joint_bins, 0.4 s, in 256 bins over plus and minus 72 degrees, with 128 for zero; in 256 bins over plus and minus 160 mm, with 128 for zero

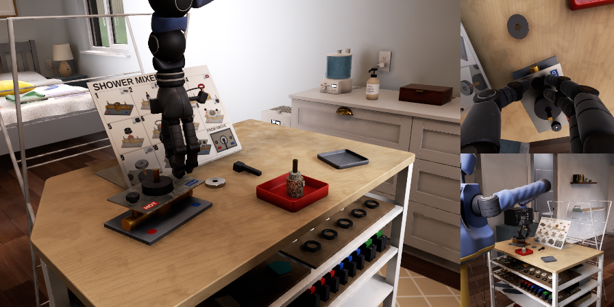R joints 103 12 -117 88 -66 16 15, 782 39 104, -2 1 -100, -87 49 2, 27, tips 0 -25 176, 15 23 178, -15 24 178. Torso joints 743. Camera 233 694 420, 50 -80 -33, -85 -52 -4

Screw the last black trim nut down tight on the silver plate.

135 123 116 129 138 135 56 45 128 128 128 128 128 128 128 128 128 128
